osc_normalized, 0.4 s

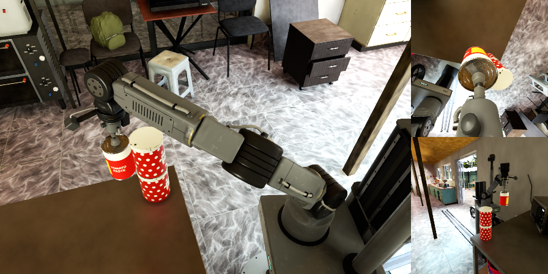R 613 -76 453, 15 -2 -99, 71 -69 12, 0. Base. Camera 387 465 998, -2 -71 -70, -100 3 0

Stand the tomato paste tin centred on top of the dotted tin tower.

[0.000, 0.000, 0.000, 0.000, 0.000, 0.000, 1.00, -0.002, 0.001, -0.250]
